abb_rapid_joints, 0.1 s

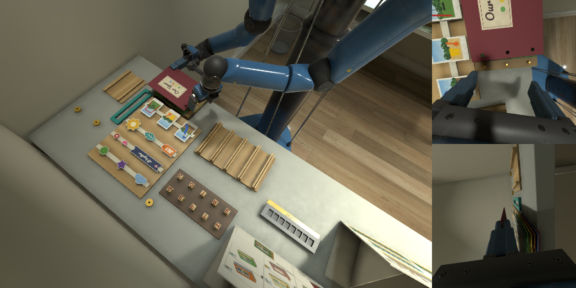R joints 88 -11 58 -87 87 -46, 309 -406 56, 100 -5 1, 0 -5 -100, 2. L joints -49 14 81 12 -85 129, 363 -173 88, -4 -26 -97, -99 17 0, 94. Torso joints 796. Base. Camera 759 201 788, -38 -26 -89, -69 72 8
T_ROB_R: MoveAbsJ [88.1,-10.5,58.1,-86.6,86.8,-45.6], vmax, fine, tool0;
T_ROB_R: g_MoveTo 1.9;
T_ROB_L: MoveAbsJ [-48.7,13.7,80.8,11.5,-84.8,128.8], vmax, fine, tool0;
T_ROB_L: g_MoveTo 93.9;
Set_torso [795.8];
Set_base [0.0,0.0,0.0];

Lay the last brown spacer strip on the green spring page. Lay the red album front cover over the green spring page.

T_ROB_R: MoveAbsJ [88.1,-11.7,58.5,-85.9,86.8,-46.6], vmax, fine, tool0;
T_ROB_R: g_MoveTo 0.0;
T_ROB_L: MoveAbsJ [-48.6,13.7,80.8,11.7,-84.8,128.8], vmax, fine, tool0;
Set_base [-0.2,-0.2,0.0];
